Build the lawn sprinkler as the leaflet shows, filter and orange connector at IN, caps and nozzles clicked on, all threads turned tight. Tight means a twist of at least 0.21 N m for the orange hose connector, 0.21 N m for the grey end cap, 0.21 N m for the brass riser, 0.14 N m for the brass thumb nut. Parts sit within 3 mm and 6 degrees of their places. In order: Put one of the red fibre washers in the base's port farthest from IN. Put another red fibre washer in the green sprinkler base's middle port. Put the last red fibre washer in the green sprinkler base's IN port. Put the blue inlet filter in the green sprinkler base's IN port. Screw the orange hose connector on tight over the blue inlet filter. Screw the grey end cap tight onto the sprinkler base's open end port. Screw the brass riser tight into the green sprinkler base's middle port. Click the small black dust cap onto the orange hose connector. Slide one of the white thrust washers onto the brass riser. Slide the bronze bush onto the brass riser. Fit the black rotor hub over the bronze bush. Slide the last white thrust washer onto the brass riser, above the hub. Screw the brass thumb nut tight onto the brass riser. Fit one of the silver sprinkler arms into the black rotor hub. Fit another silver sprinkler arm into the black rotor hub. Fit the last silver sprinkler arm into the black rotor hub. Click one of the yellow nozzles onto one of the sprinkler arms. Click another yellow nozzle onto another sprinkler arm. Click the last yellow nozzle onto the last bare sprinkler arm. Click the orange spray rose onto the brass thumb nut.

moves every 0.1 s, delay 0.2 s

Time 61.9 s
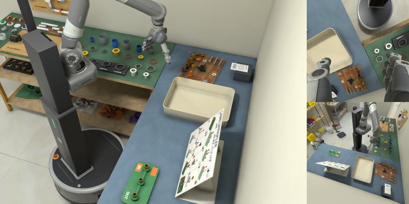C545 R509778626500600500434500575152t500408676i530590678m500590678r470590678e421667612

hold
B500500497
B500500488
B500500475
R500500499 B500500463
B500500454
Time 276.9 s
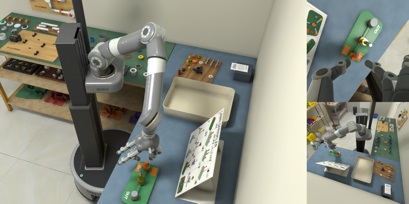C545 R492819470488599498402488482040t500467676i530625657m500531678r470625657e503702558

R500517501
R500507500499500500500
hold
R500499500500500500500
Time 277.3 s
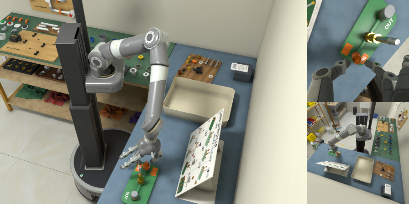C545 R493833474488599498403488480040t500467676i530625657m500531678r470625657e507708556

R500499500
hold
R500505500
R500514500
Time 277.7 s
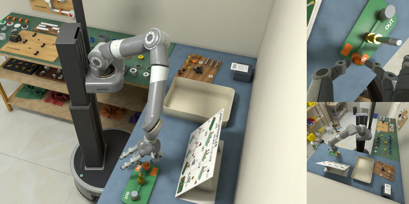C545 R493834474488599497403488480040t500467676i530625657m500531678r470625657e507708556

R500518500
R500515500
R500509500t500504500m500495500
R500504500
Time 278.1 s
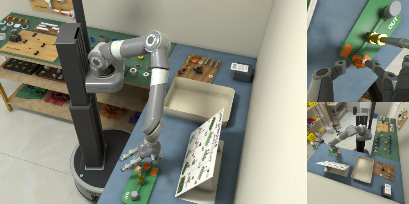C545 R493839474488599498403487480040t500467676i530625657m500531678r470625657e508711555

Rt500504500m500495500
Rt500504500m500495500
Rt500504500m500495500
Rt500504500m500499500
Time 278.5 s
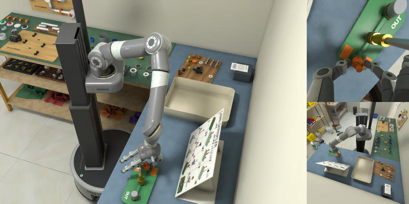C545 R493841474488599497403488480032t500471675i530625657m500526678r470625657e508712554

Rt500503499m500494498
Rt500510497i500497503m500482494r500497503
R499500500t500517494i500493506m500471488r500493506
Rt500520493i500492507m500468486r500491508
R500500500500506500500t500521492i500492506m500469486r500492507
R500499500500517500500i500492506r500492506
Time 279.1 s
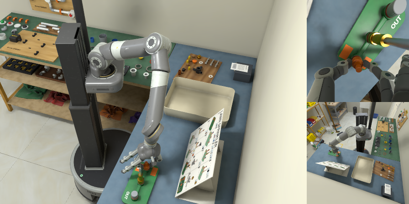C545 R493841474488599497403488480026t500473675i530621660m500522678r470621661e508712554

R500499500500525500500i500492506m500469486r500492506
R500500500500528500500i500492505
R500500500500522500500i500492505r500495503
R500499500500511500500
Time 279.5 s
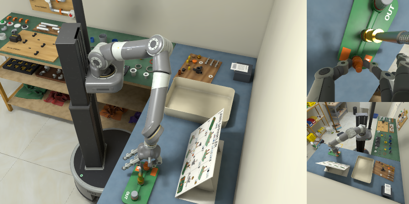C545 R493841474488599501401488507025t500474675i530612668m500522678r470611668e510715554

Ri500494503r500499501
Ri500494503r500496502
hold
Ri500494503r500497502
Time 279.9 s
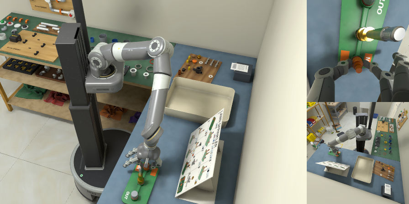C545 R493841473488599502403488521025t500474675i530603672m500522678r470608670e511718554

Ri500495502r500496502
hold
Ri500497501r500499501
Rr500498501
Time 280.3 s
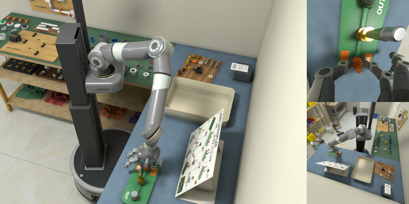C545 R493841473488599502403488521025t500474675i530597675m500522678r470602673e511718554

Rr500499500
Rr500502498
Rt500510497m500483494r500504498
Rt500499500m500499500r500501500
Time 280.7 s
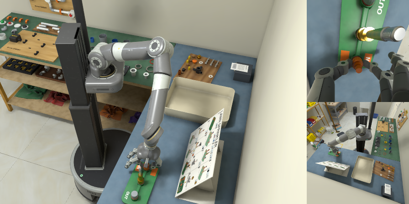C545 R493841473488599502403488521025t500474675i530595676m500522678r470600674e511718554

Rt500498500m500501500r500499501
Rt500497500m500502500
Rt500497500m500503500
R500500501t500495500i500509496m500506499r500506496
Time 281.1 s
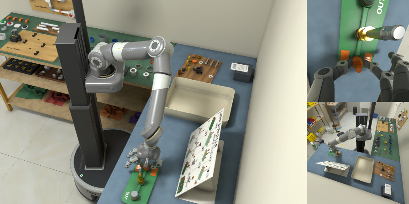C545 R493841474488599503403488521029t500472675i530595676m500525679r470602674e511718554

Ri500516491m500506499r500513491
Rt500498501i500517490m500504500r500517488
Rt500499500i500516489r500514490
Ri500513491r500511491
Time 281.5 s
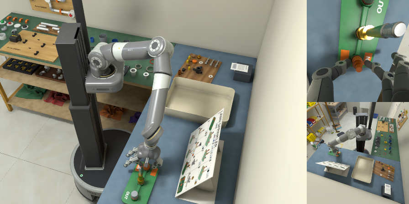C545 R493841474488599503403488521039t500468675i530605671m500530678r470610669e512718554

Ri500510493r500507494
Ri500507494
R500496501i500505496
R501488504
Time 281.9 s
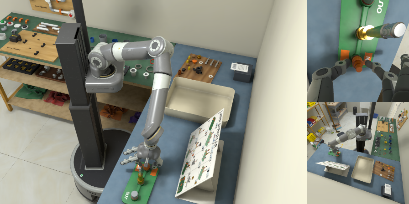C545 R493841474488599503403488521040t500467676i530621660m500531678r470623659e512718554

R504478514500501500500
R509470530500501499500
R513469544501501499500t500504500m500495500
R515474552501502499500
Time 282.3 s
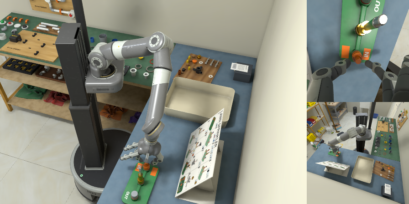C545 R495834478489599502403488522040t500467676i530625657m500531678r470624657e511714558

R517481557m500495500
R517485559501501499500t500500501m500498499
R517488559501502499500t500505499i500498501m500491497r500498502
R517491559t500502500i500499500m500499500r500501499
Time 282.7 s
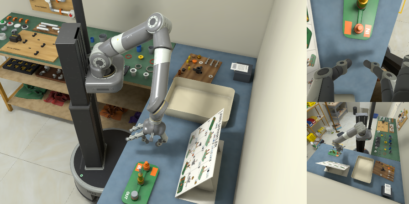C545 R502824501491600503403490524032t500471675i530625657m500526678r470624657e510701578

R518493560502501500500t500505499i500499501m500493499r500498501
R518494560502501499500t500499500i500502499m500503501r500501499
R517495559501502499500t500500501m500503501r500503497
R517496559501502499500r500505496
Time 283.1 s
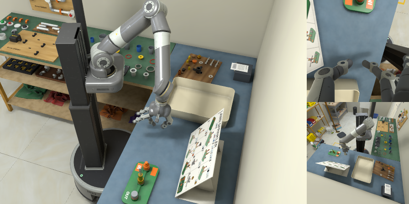C545 R510820528493600504404492526025t500473675i530624657m500521677r470621660e505693601

R518497560r500504496
R517498560501501499500r500503497
R517499560502501499500i500502498r500501499
R517500559502501499500
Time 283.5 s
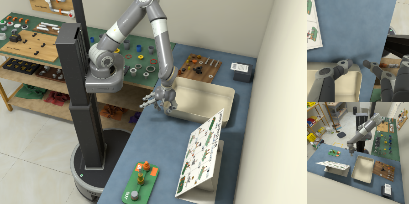C545 R518818554494600504404493528029t500473676i530623658m500525678r470624658e496689622

R517501559501502499500
R518501560501502499500
R518502560501501498500
R518503558502501498500
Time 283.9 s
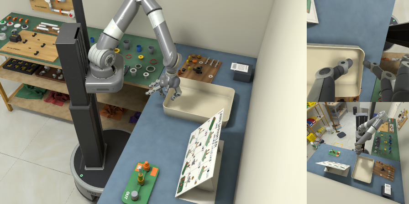C545 R526818581496600505405495531029t500473676i530623659m500525678r470625657e485690640

R517504559502501499500
R517504559501501499500
R518505559501501498500
R517506559
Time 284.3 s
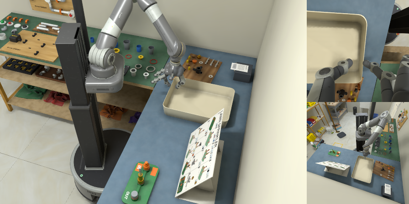C545 R534819607498600506406496533029t500473676i530623659m500525678r470625657e475694654

R517507559501502499500
R518508559502502498500
R517510559502501498500
R517511558501501498500
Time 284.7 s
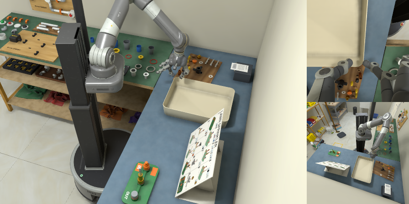C545 R542822634500600507407497535029t500473676i530623659m500525678r470625657e467701666

R517513557
R517515557501501499500
R517519554502502498500
R516525551
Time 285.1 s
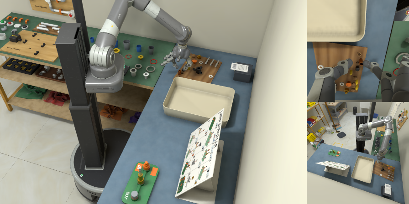C545 R549828659501600507407499537029t500473676i530623659m500525678r470625657e463711674

R512526539501501498500
R507521520
R503513506502500499500
R502505500
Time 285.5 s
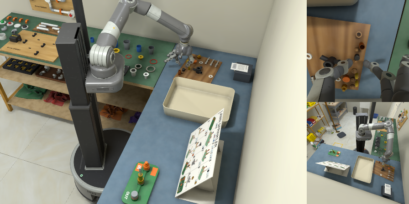C545 R555838679503600508408500539029t500473676i530623659m500525678r470625657e464725680

hold
hold
hold
hold
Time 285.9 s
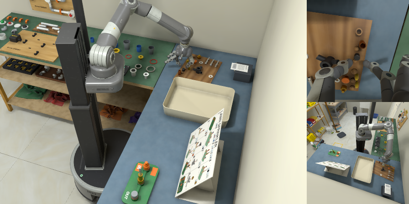C545 R556840680504599510408500539029t500473676i530623659m500525678r470625657e465727681

hold
R500500498
hold
hold
hold
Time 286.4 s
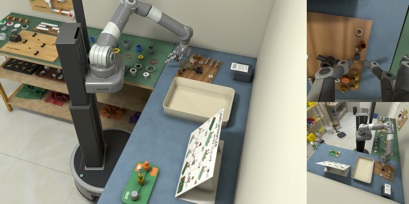C545 R556840680504599510408500539029t500473676i530623659m500525678r470625657e466727681

R501507501
R502515501
R501518500
R500516500
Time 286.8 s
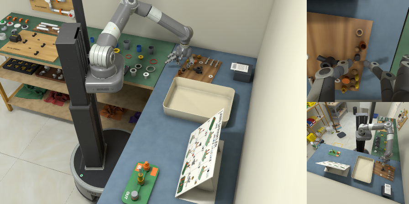C545 R556841680504599510408500539029t500473676i530623659m500525678r470625657e466728681

R500509500
hold
hold
Rt500505500i500502498m500496500
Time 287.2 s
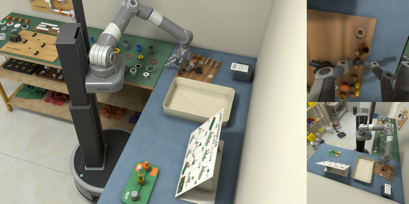C545 R557848680504599510408500539029t500473676i530623659m500525678r470625657e468732681

Rt500506500m500495500
Rm500495500
Rt500506500m500495500
Rt500506500m500495500
Rt500504498m500495498r500499501
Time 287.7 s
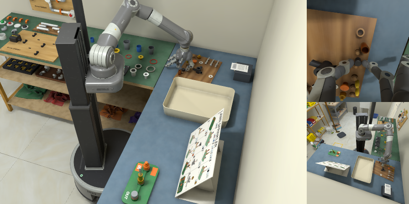C545 R557848680504599510408500539021t500477676i530622659m500521678r470625657e468732681

Rt500508496i500499500m500487494r500495504
Rt500513494i500495504m500479490r500493506
Rt500514494i500492506m500478490r500493506
R500496500i500494505m500479492r500492506
